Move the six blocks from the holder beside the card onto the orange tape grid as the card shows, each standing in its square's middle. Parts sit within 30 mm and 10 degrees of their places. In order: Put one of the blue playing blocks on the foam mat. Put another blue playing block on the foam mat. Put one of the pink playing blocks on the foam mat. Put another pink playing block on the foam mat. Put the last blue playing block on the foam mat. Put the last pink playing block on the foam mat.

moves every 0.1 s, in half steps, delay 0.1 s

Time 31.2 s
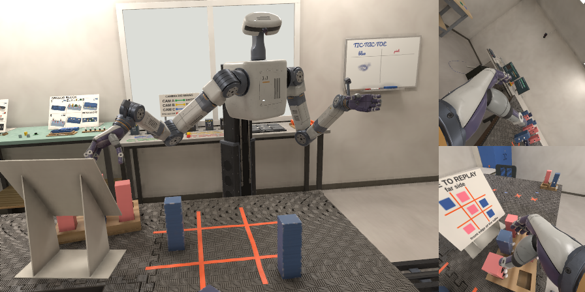C514 R398574515517579441404500472078t515500624i521593626m504593625r487594622l472595607e440573621 L645540588454484413412501547096t515512623i521394624m504394625r487393622l472396602e615602697

R439516542
R453520534
R469520520
R483518511
R494512503
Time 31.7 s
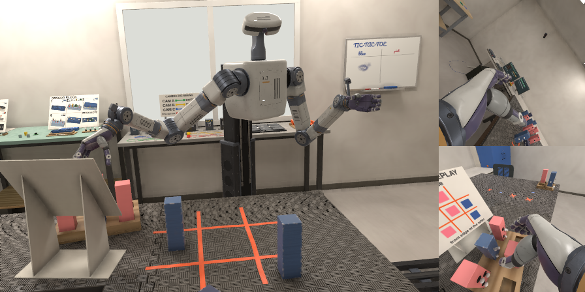C514 R387578523518579441404500472078t515500624i521593626m504593625r487594622l472595607e440573626 L645540588454484413412501547096t515512623i521394624m504394625r487393622l472396602e615602697

hold
hold
hold
R499524502t500505500i500496500m500495500r500495500l500496502
R498548504
R498566504t500505500i500496500m500495500
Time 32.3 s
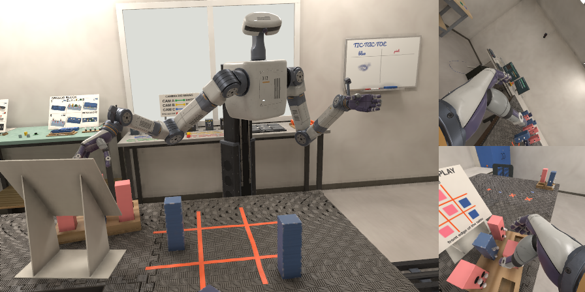C514 R387584523517579441404500472071t515504624i521590626m504590625r487590622l472591608e442575626 L645540588454484413412501547096t515512623i521394624m504394625r487393622l472396602e615602697

R500564500t500505500m500499500
R500558500t500516500i500492500m500496500r500499500
R500542500t500506500i500498500m500498500
R499524502t499496500i500501500m501500500
Rm500502500
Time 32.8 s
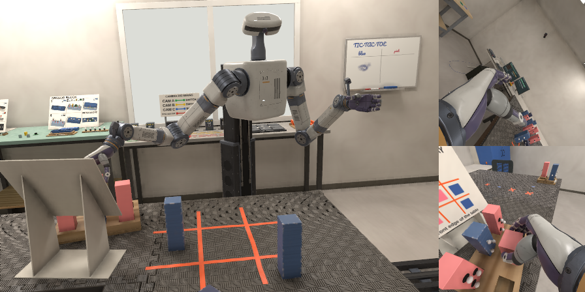C514 R387596523517579441404500472059t515512625i521586626m504586625r487588622l472591609e446579627 L645540588454484413412501547096t515512623i521394624m504394625r487393622l472396602e615602697

Rt500494500
hold
hold
R500500500t500511500i500489500m500488500r500488500l500487500
R503502499
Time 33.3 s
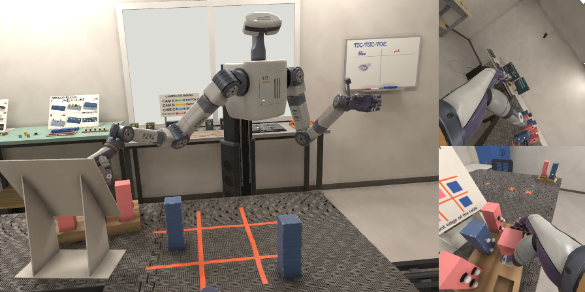C514 R387596523517579441404500472055t515512625i521581626m504581626r487582622l472582610e446579627 L645540588454484413411501547096t515512623i521394624m504394625r487393622l472396602e615602697

R503504499t500510500i500489500m500488500r500488500l500489500
R500502500t500508500i500494500l500495500
R500494500t500499500i500498500m500499500r500494500l500495500
R500482500t501517496i499491498m500496498r500498499
R500464500t503534490i499483496m500492497r500496499
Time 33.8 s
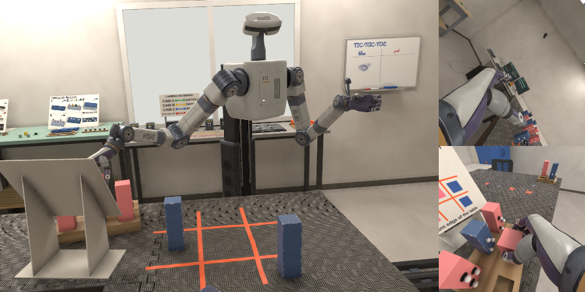C514 R387595523517579441404500472044t515515625i521575626m504575625r487574622l472573609e446579627 L645540588454484413411501547096t515512623i521394624m504394625r487393622l472396602e615602697

R500452500t504545483i499478493m501489496r501494499
R502448501t504542484i500477493r501494499
R500450500t504544483i500473492m501485496l500497500e481478501
R500468500t503543483r500493498
R500486500t502541485i499474493
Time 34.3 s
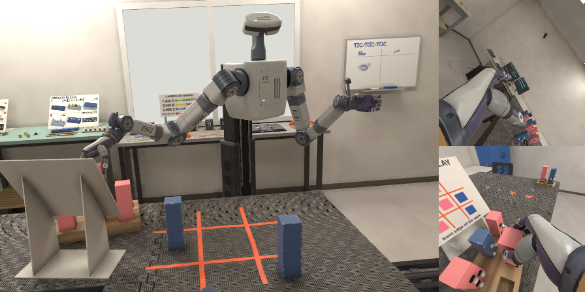C514 R387584523517579441404500472042t516519624i521575625m504575625r487575622l472570609e442575627 L645540588454484413411501547096t515512623i521394624m504394625r487393622l472396602e615602697

Rt501537488i499477495m500487497r500494499
Rt501533490i499480496m500489498r501496499
Rt500529492i500482496m500490498
R510500503t499523495i500485497m500492498r501497499
R523498508t498519496i500487498m500493498r500498500
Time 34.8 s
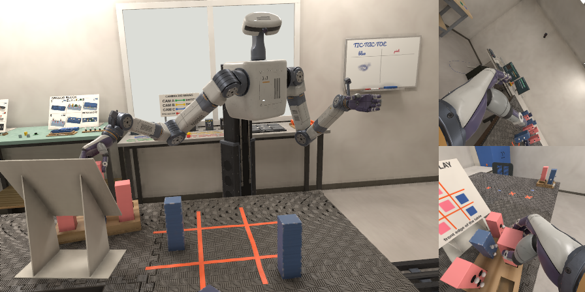C514 R388584523517579441404500472042t516518625i521575626m504575626r488575621l472570609e442575627 L645540588454484413411501547096t515512623i521394624m504394625r487393622l472396602e615602697

R544496515t499518496i500488498
R564494520t500520496
R584496525t501527494i500485497m501492498r500496499
R600496524t502535490i499481495m501489497r500495499
R612494519500502500500t503537489i499480495
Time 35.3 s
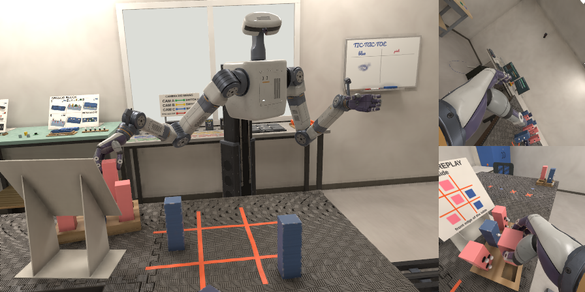C514 R404583528517579441404500472042t515517624i521574626m504575625r487575622l472570609e449581634 L645540588454484413411501547096t515512623i521394624m504394625r487393622l472396602e615602697

R616494512e539528521
R618496504498502499500t503536489r501495499e538528509
R617498497501502498500t503535489e534528495
R618498486501502498500t502533490i500482495m500490497e530530477
R616498478501502498500t502531491i500483496r500496499e526528464
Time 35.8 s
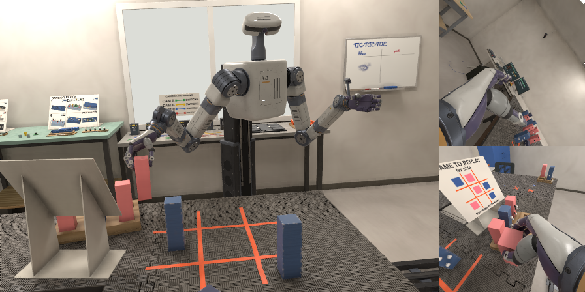C514 R433582528515579440403500475042t515518624i521574626m504575625r488575622l472570609e459588635 L645540588454484413411501546096t515512623i521394624m504394625r487393622l472396602e615602697

R613498470500502500500t502529492e524528451
R611498462500502500500i499484497m500491498e522526437
R609500454500504500500t502528493e521524423
R606500445e520520411
R599500437501504498500e521516400
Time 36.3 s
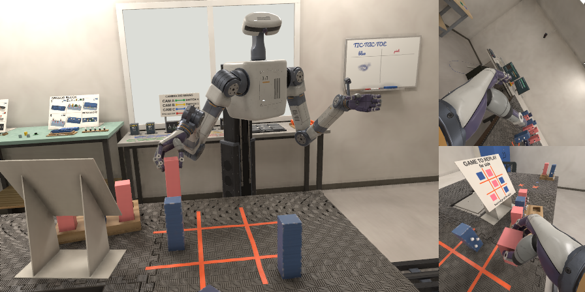C514 R460582518513578439402499478042t515517624i521575626m504575626r487575621l472570609e465595619 L645540588454484413411501547096t515512623i521394624m504394625r487393622l472396602e615602697

R592500429t501527493e525510393
R582500419500502500500i500485497r501497500e529504391
R575500411500502500500t501526494e533498391
R565498403500504500500e538490391
R556498399501504498500e539484396
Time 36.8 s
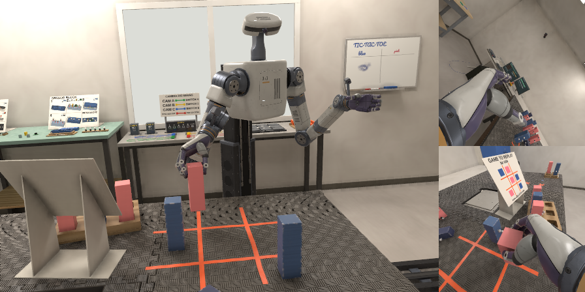C514 R480582497511579439402499481042t515517624i521575626m504575626r488575622l472570609e472595592 L645540588454484413411501546096t515512623i521394624m504394625r487393622l472396602e615602697

R548498392e541478402
R542500391500502500500t501527493r500496499e542474409
R540500390498504499500t501528493i499484497e544470413
R539500392t501529492i499483496
R539498392498502499500t501531492
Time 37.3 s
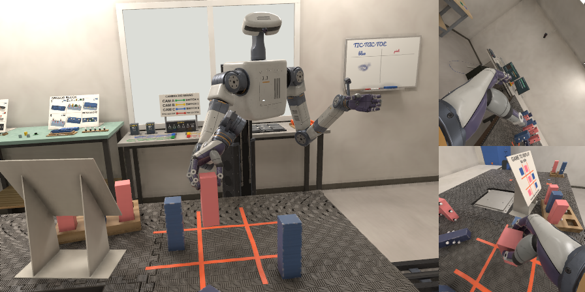C514 R492582467510579439401500485042t515517624i521574626m504575626r488575622l472570609e483588569 L645540588454484413411501546096t515512623i521394624m504394625r487393622l472396602e615602697

R539500392500502500500
R538504391
R537510393500502500500t501530492i500483496m501490497e555448430
R536520403e552448441
R532530415498502499500e550452452
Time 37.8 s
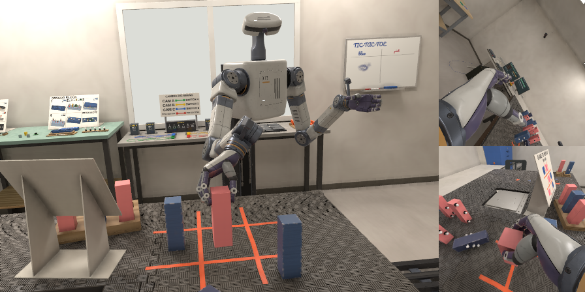C514 R499584444508579439401499487042t515517624i521574626m504575625r488575622l472570609e496577551 L645540588454484413411501546096t515512623i521394624m504394625r487393622l472396602e615602697

R527540433
R520548450
R513552466
R509548480
R506542492
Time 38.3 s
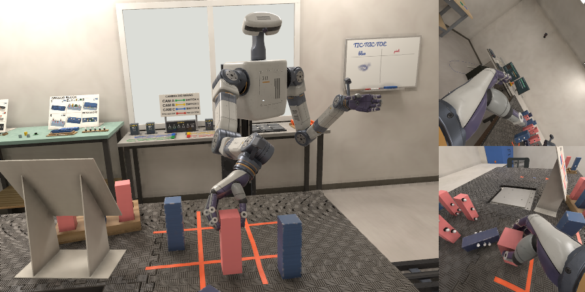C514 R503595432508579439401500487042t515517624i521574626m504574625r488575622l472570609e504570545 L645540588454484413411501547096t515512623i521394624m504394625r487393622l472396602e615602697

R504530497
R502518501
hold
R502506501
hold
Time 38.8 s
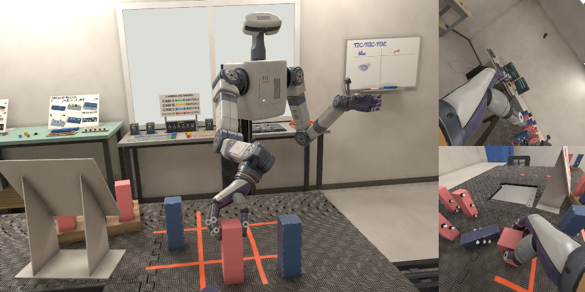C514 R504598431508578438401500487042t515517624i521574626m504574625r488575622l472570609e505570545 L645540588454484413412501547096t515512623i521394624m504394625r487393622l472396602e615602697

hold
R500502500t501523495i500487497m500493498r500497499
R500498500t500508499i500496499m500498499r500499500
R500496500t500499500i500501500m500501500r500501500l500501500
R501492498t500497500i500503500m500503500r500503500l500504500
R500480500t500496500i500505500m500505500r500505500l500506500
R499464502t500485500i500516500m500516500r500516500l499521499
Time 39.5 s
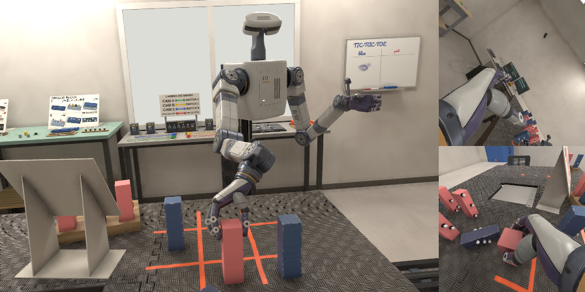C514 R504597431508579439401500487049t515514625i522578626m504578625r488578622l472573609e505570544 L645540588454484413411501547096t515512623i521394624m504394625r487393622l472396602e615602697

R495446504t500485500i500516500m500516500r500516500l500521498
R489432508t500490500m500511500
R475422521
R456418536502498501500
R436430552502496501500i499500500e432520521
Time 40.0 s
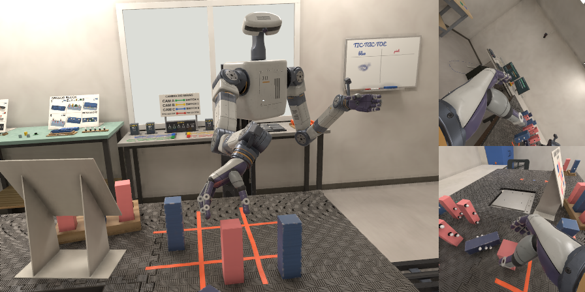C514 R498578436508579439401500486079t515500625i522594626m504593626r488594622l472594607e501570545 L645540588454484413412501547096t515512623i521394624m504394625r487393622l472396602e615602697

R423450563
R413472569500496500500
R410486572502494501500
R409496574502494501500
R409500574502494501500e424528562
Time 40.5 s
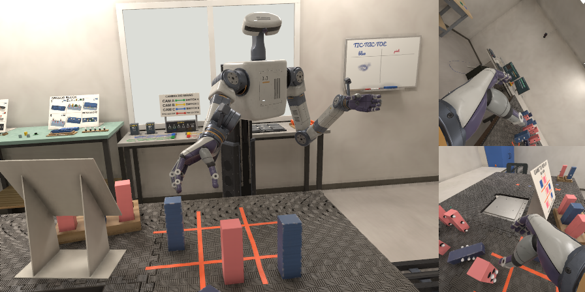C514 R479573452511579440402500482079t515500625i521594626m504593626r488594622l472594607e482578556 L645540588454484413412501547096t515512623i521394624m504394625r487393622l472396602e615602697

R410502575502494501500e429526564
R408502576502494501500e437524566
R409502574503496499500e449522566
R409502574503496499500e455520567
R411500573502494501500e461518565
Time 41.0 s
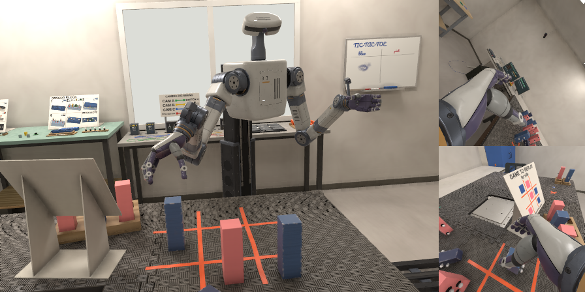C514 R457573471514580441403500478079t515500625i521594626m504593626r488594622l472594607e467584573 L645540588454484413412501547096t515512623i521394624m504394625r487393622l472396602e615602697

R411502573502494501500e465518565
R410502575502496501500e471514564
R410504575502496501500e473512563
R409502574502496501500e477510560
R412504571502496501500e481508558
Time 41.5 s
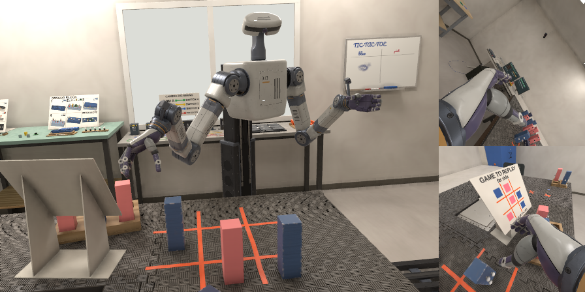C514 R435574490516581443404500473079t515500625i521594626m504593626r488594622l472594607e460587589 L645540588454484413412501547096t515512623i521394624m504394625r487393622l472396602e615602697

R421508564e483506552
R431512558502498501500
R442516549
R456518536
R472522523
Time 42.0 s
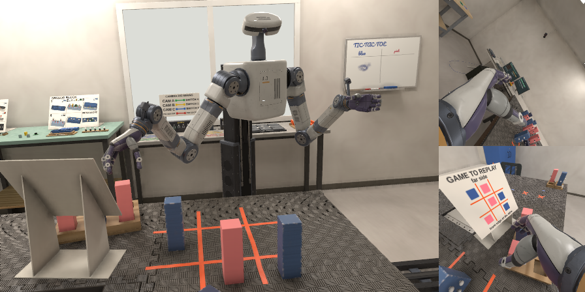C514 R419577503517581444404500471079t515500625i521594626m504593626r488594622l472594607e458589599 L645540588454484413412501547096t515512623i521394624m504394625r487393622l472396602e615602697

R484520512
R493514505
hold
hold
hold
R501522498t500503500i500496500m500495500r500495500l500496502
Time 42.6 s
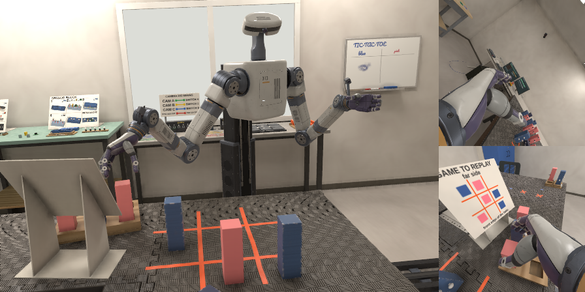C514 R416579505517581444404500471079t515500625i521594626m504593626r488594622l472594607e458590602 L645540588454484413411501547096t515512623i521394624m504394625r487393622l472396602e615602697

R502546496
R502566496t500503500m500495500
R501566498t500503500i500497500
R500556500t499503500r500499500e518512521
R502542501t500504500m500498500
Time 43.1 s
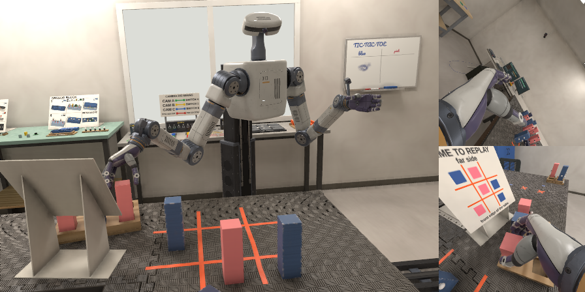C514 R417593504517581444404500471069t515504625i521588626m504588626r488589622l472590609e463594605 L645540588454484413411501547096t515512623i521394624m504394625r487393622l472396602e615602697

R499524502t500516499i500493500m500495499
Rt500504500i500498500m500499500
Rt500496500i500502500m500502500
hold
hold
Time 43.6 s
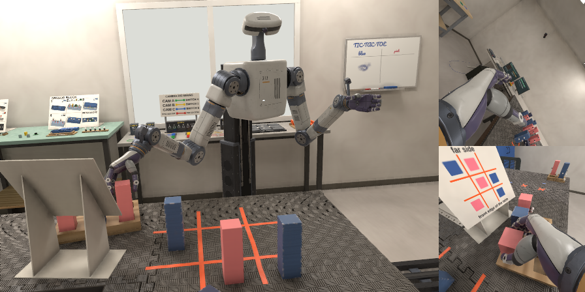C514 R417596505517581444404500471065t515507625i521587626m504587625r488588622l472590609e464594607 L645540588454484413412501547096t515512623i521394624m504394625r487393622l472396602e615602697

R500500500t500510500i500490500m500488500r500488500l500489500
R500502500t500510500
R500504500t500510500i500490500m500488500r500488500l500490499
Rt500509500i500495500r500495500
R500494500t500498500i500494500m500501500r500495500l500495500
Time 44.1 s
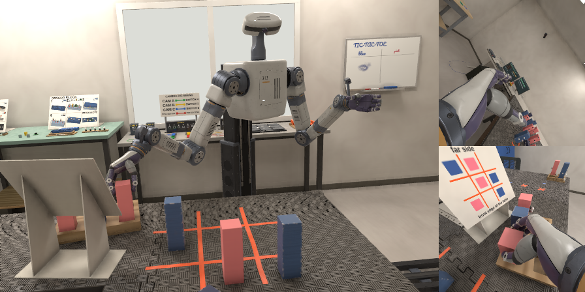C514 R417596505516581444404500471045t515516625i521576626m504575626r488575622l472577609e464594607 L645540588454484413412501547096t515512623i521394624m504394625r487393622l472396602e615602697

R500482500t500506499i500495499m500497499r500499500l500495500
R500464500t501525494i500487497m500492498r500497499
R500452500t504542486i500481495m500488497r500495499
R502446501t504544484i500478494m500488496r500494499
R502452501t504545483i500474493m500484496l500497500
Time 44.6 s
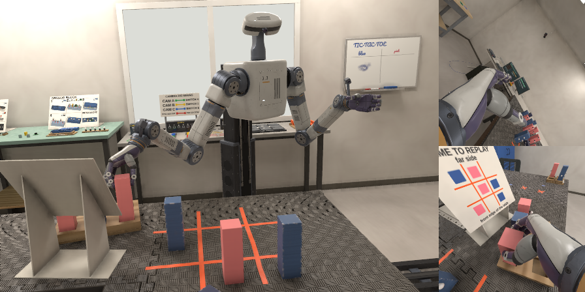C514 R417587505517581444404500471042t516518624i521575625m504575625r487574622l472572609e462592604 L645540588454484413411501547096t515512623i521394624m504394625r487393622l472396602e615602697

R500468500t503543483r501493499l500496500
Rt503540486i499475494m500485496
Rt502534489i499479494m500487496r501494499
Rt501528493i499483496m501489497r500495499
Rt499522495i500486497m501491498r500496499
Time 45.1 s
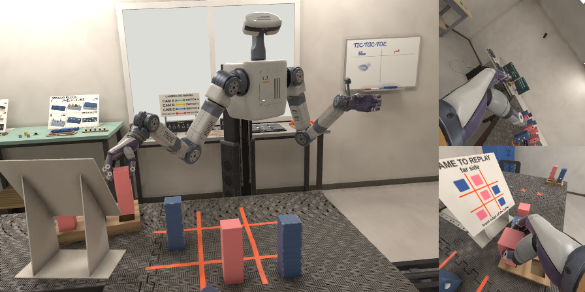C514 R417584505517581444404500471042t517517625i521574626m504574626r488573622l472568609e460591603 L645540588454484413411501547096t515512623i521394624m504394625r487393622l472396602e615602697

R510498498t498516497i500490498m500493498r500497499
R524498497t498514497i500491498m500494498r500498499
R547498493t499517497
R567496493500502500500t501525495i500488498m500492498e519512499
R585496489500504500500t502537490i500482496m500489497r501496499
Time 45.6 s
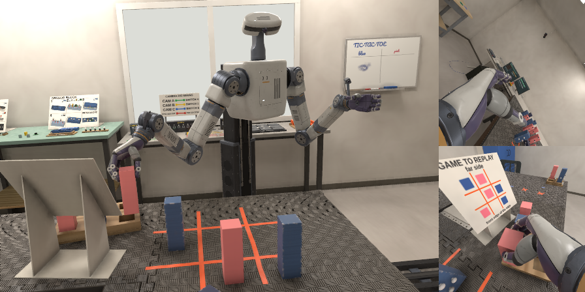C514 R424584503516581444404500472043t515515624i521573625m504573625r487573621l472568609e463593602 L645540588454484413411501547096t515512623i521394624m504394625r487393622l472396602e615602697

R602496486500504500500t503543485i500478494m501487496
R610494484500506500500t503542486m501486496l500499500
R615494484500506500500t503540487
R616494482501506498500t502537488i499479494m500487496e540512471
R616494482501506498500t502533491i499482496m500488497r500496499e538508466
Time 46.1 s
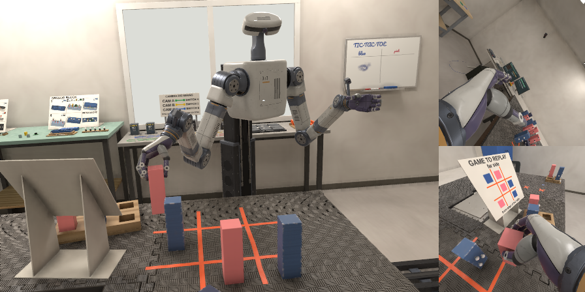C514 R451583499513581443403500477042t515517624i521573626m504574625r488574621l472568609e473597597 L645540588454484413411501547096t515512623i521394624m504394625r487393622l472396602e615602697

R614494477500508500500t501528493i499484496m500490497r500497500e540506458
R613496472500508500500t501525494i500486497e547504450
R611496462501508498500t501522496i500487498m500491498r500498500e551500443
R609498454501506498500t500521496i500488498r500497499e555494439
R602498445500506500500e557490435
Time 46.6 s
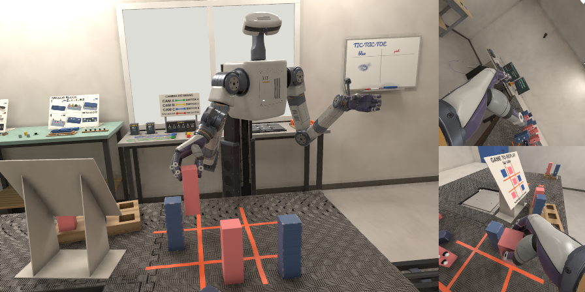C514 R481582490509581442401500485043t515516625i521573626m504573626r487573622l472567609e485597585 L645540588454484413411501547096t515512623i521394624m504394625r487393622l472396602e615602697

R593502436500506500500m501492498e557486435
R578512435t501526494i500487497e551484446
R566528440501502498500t502529493i500486496m501491497e545488463
R549544456t502531492i500485496m500490497e534496484
R532552469t502533491i499484496m500489497e521504500
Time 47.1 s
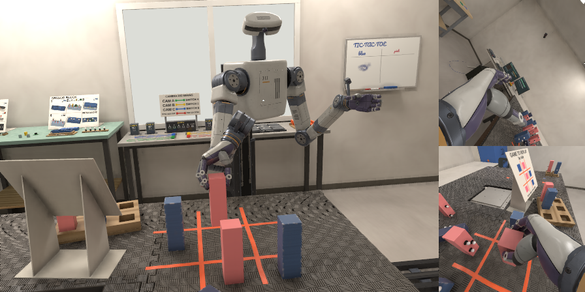C514 R497587477507582443401500487042t515516624i521573625m505573626r487573621l472567609e497594573 L645540588454484413411501547096t515512623i521394624m504394625r487393622l472396602e615602697

R518552483498500499500t502535490i499482496r500496499e510508512
R509548491t502536490m500488497
R504538497t502534491
R500528500t502532492i500483496m500489497r501497500
R502516501t501529493i500484497
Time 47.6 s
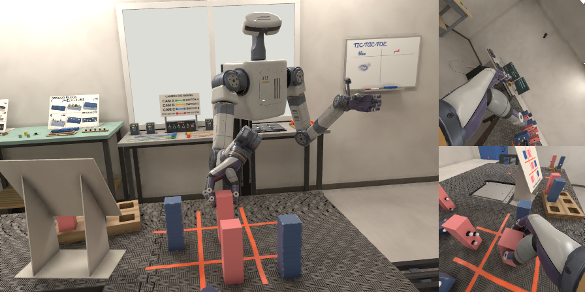C514 R500597474507581442401500487042t515516624i520573626m504573626r487573621l472567609e498596576 L645540588454484413411501547096t515512623i521394624m504394625r487393622l472396602e615602697

Rt501526494i500486497m501490497
R500502500t501524495i500487497m501491497
Rt501523495i500488497
Rt500522496i500489498m500492498
Rt500517497i500491498m500494498r500498500
